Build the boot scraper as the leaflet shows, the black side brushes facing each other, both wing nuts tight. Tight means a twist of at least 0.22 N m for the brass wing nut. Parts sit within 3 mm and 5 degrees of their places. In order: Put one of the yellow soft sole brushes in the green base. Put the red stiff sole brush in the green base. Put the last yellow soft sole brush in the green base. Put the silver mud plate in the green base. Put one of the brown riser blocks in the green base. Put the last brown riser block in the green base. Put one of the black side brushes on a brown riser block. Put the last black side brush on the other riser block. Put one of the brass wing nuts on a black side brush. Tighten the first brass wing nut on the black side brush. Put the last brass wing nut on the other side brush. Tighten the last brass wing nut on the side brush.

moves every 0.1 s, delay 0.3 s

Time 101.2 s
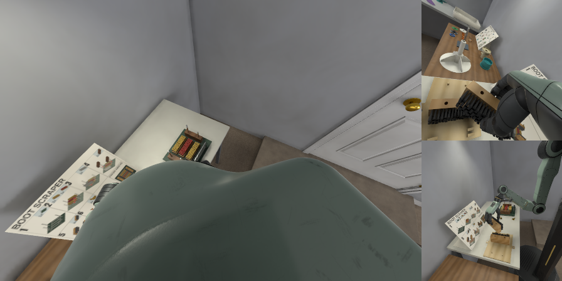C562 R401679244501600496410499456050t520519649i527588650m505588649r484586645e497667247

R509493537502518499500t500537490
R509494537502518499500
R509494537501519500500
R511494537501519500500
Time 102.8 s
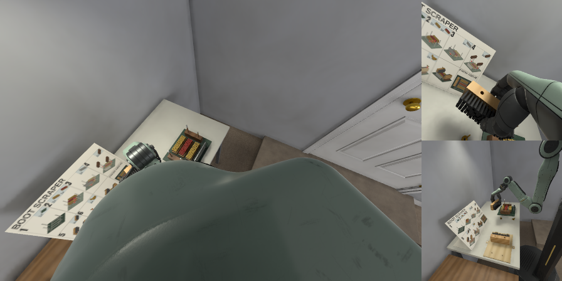C562 R420667310498600498423500564050t519519649i527588650m505588649r484586645e495667250

R523499532501519499500
R524499532501519500500
R525500531500518500500
R526501530500518500500
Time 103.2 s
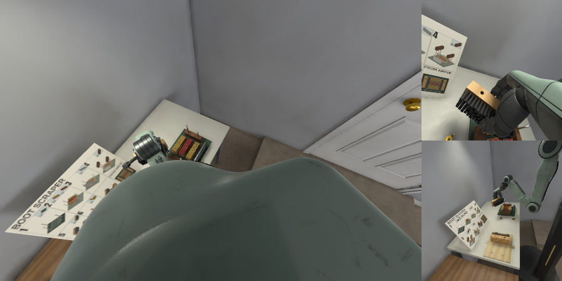C562 R429666325498600499444499583050t519519649i527588650m505588649r484586645e493667253

R527502529501519500500
R529502529501519499500
R530502528500518499500
R530503528500518500500
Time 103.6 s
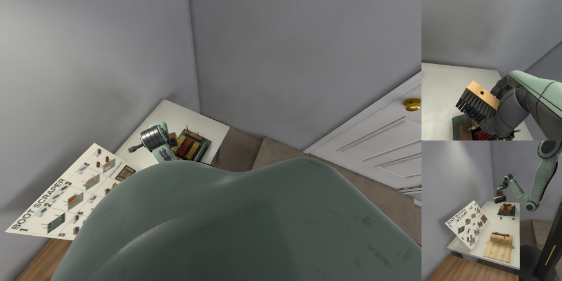C562 R440666339497600499470500595050t519519649i527588650m505588649r484586645e491666257

R531504528501519500500
R531503528501519500500
R530503527500518500500
R529503525500517499500
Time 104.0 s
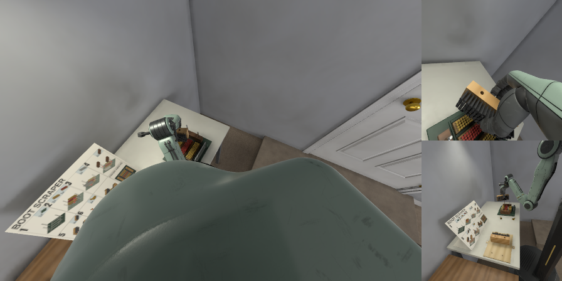C562 R453667351496600500498500600050t519519649i527588650m505588649r484586645e490666262

R525503522501515499500
R519503517501511500500
R512503511500507500500
R507504506500505499500
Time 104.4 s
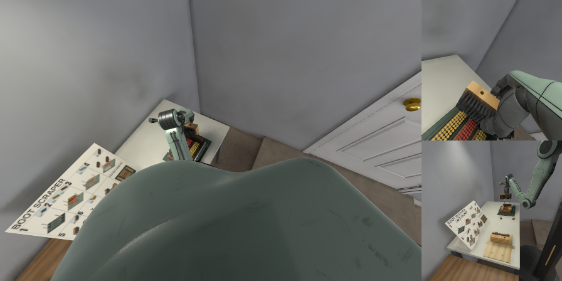C562 R466669363496600501526500597050t519519649i527588650m505588649r484586645e489664268

R503505503
R500505501
R500504500
R500503500
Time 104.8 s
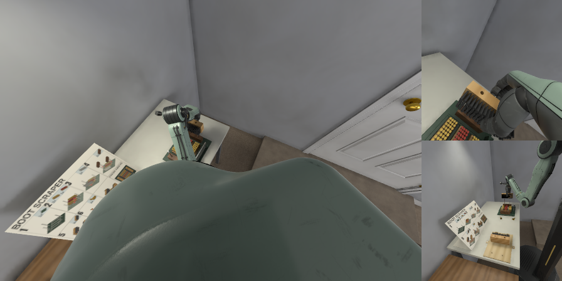C562 R472670369496600501538500592050t519519649i527588650m505588649r484586645e489664272

R500502500
hold
hold
R501504499500501501500
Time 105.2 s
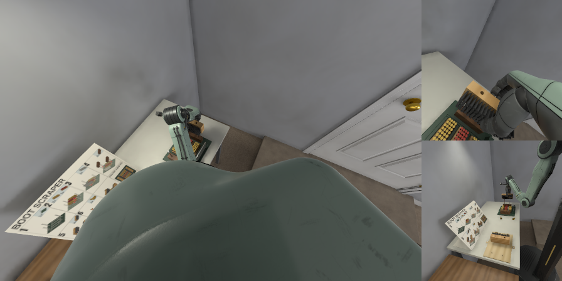C562 R472672369496600502539500592050t519519649i527588650m505588649r484586645e490664271

R501507499t499537490m501490498
R501508500500501501500
R500507500
R499506500
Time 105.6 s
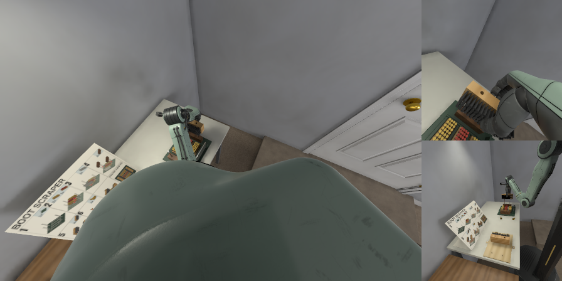C562 R472672369496600502539500592050t519519649i527588650m505588649r484586645e490664270

R499506500
hold
R500501500
hold
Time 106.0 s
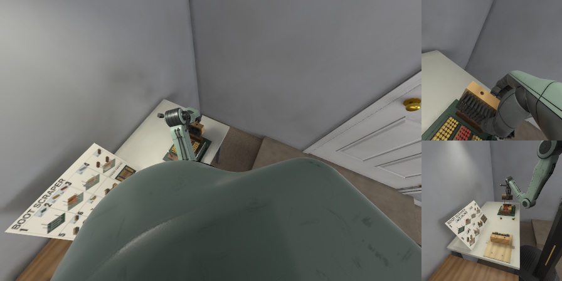C562 R472676369495600502540501592050t518519649i527588650m505588650r484587646e490664269

Rt501537490i500479495r501494499
R500501500
R500504500
R500508500500501500500
R500509500
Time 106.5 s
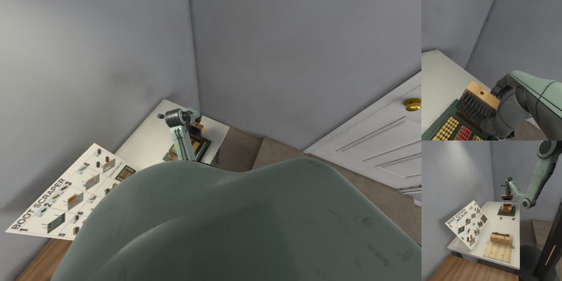C562 R472677369495600502540501592050t518519649i527588650m505588650r484587646e491664268

R500508500
R500507500t502537490
R500506500
hold
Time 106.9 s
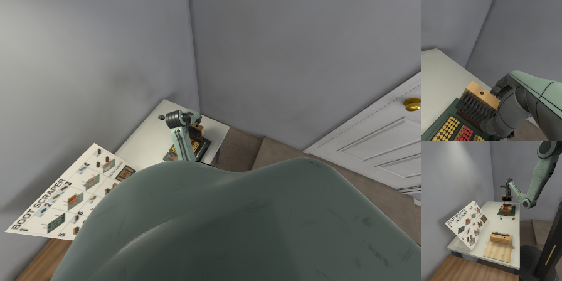C562 R472680370495600502541501591050t518519649i527588650m505588650r484587646e491665267

R499505501
hold
hold
R500507499501500500500t503537490
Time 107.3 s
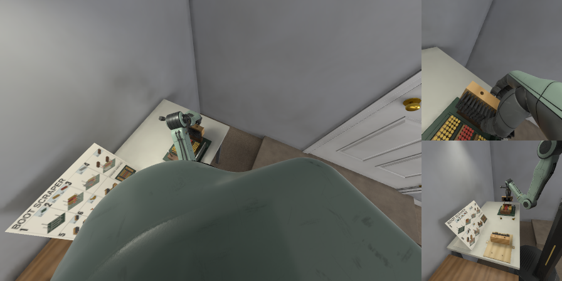C562 R472682370495600502541501591050t518519649i527588650m505588650r484587646e491665266

R500516500
R500522500
R500523500500501500500
R500519499
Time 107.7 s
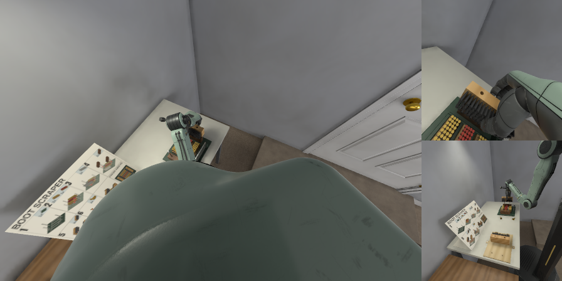C562 R472683370495600502541500591050t518519649i527588650m505588650r484587646e491665266

R500513500
R500510500
R500507500
hold
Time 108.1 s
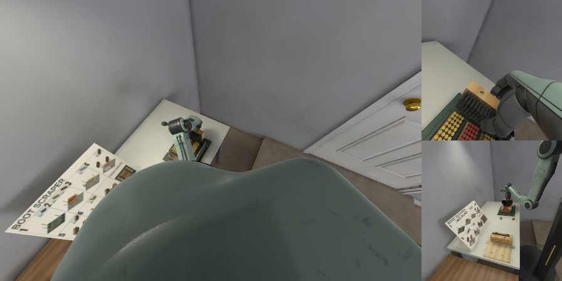C562 R472693370495600502541500591050t519519649i527588650m505588650r484587646e492666262

hold
Rt504537490m500489497
hold
R500501500t502529494i500484497m500492498r500495499
R500500500t500510499i500495499m500497499r500499500
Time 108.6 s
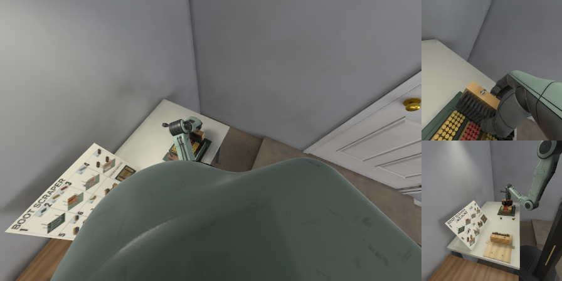C562 R472695370495600502541500591050t519519649i527588650m505588650r484587646e493666261

R500499500t499500500i500501500m500501500r500501500
Rt499500500
Rt499500500i500501500m500501500r500501500
Rm500501500r500502500
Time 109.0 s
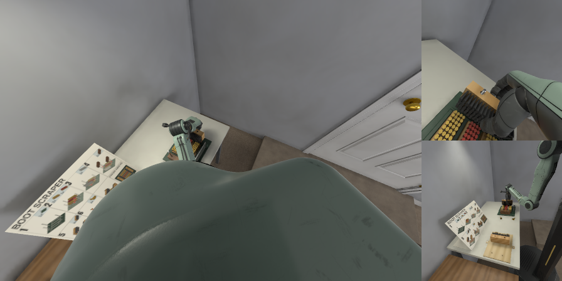C562 R472695370495600502541500591051t520519649i528589650m505588650r484587646e493666261

Rt500498500i500503500m500503500r500504500
Rt500496499i500507500m500506500r500508500
Rt501495500i500507500m500507500r500509500
Rt501498500
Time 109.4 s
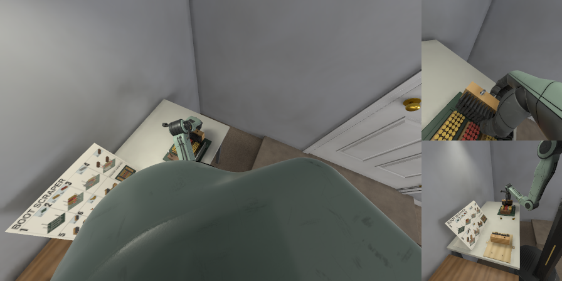C562 R472695370495600502541500591055t519516649i528591650m505590650r484589646e493666262

R500499500t501501500
R500491500
R500480500t500502500
R500468500500501500500
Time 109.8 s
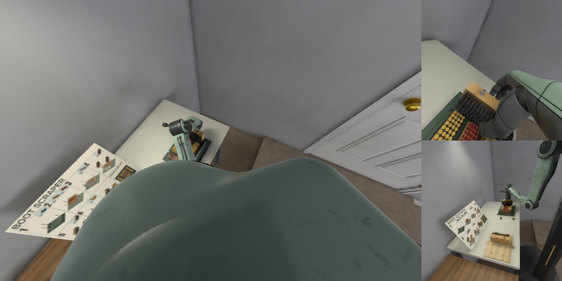C562 R472695370495600502541500591066t519512649i528598650m505597650r484598646e493666261

R500462500500503500500
R499478500501508500500
R499498500501513500500
R499498499502514499500
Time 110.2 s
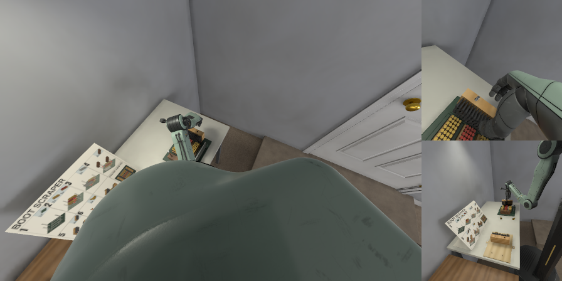C562 R472684370495600503543499590064t520514649i528598650m505597650r484599646e492665264

R500488499503513499500
R500481499503511500500
R500480500502509500500
R499485500501506500500
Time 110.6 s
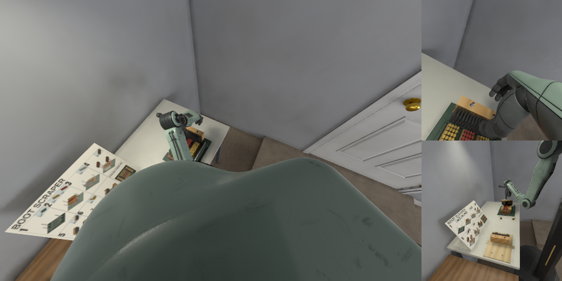C562 R472679370496600507559497581064t520514649i528598650m505597650r484599646e489664268

R499491500500503500500
R500496500500501500500
hold
hold
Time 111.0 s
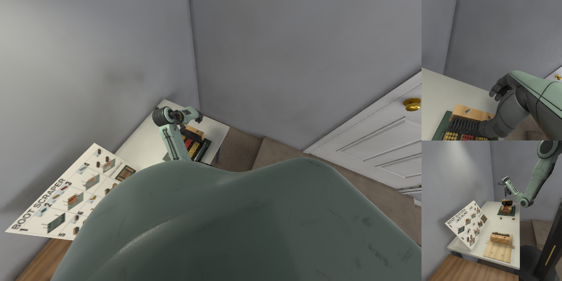C562 R472671370497599510568494573064t520514649i528598650m505597650r484599646e486663272

B500500502
B500500509
B500500518
B500500528
R499501500 B500500536
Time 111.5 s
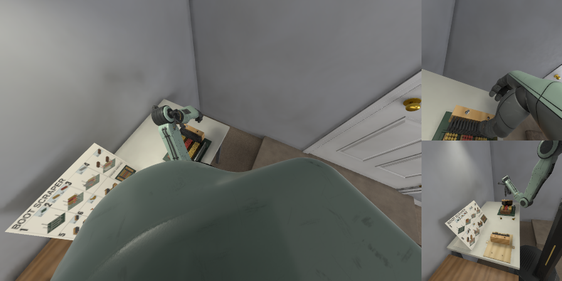C562 R472670370497599510568494573064t520514649i528598650m505597650r484599646e486663273

B500500544
R499501500 B500500550
R499501499 B500500556
B500500560
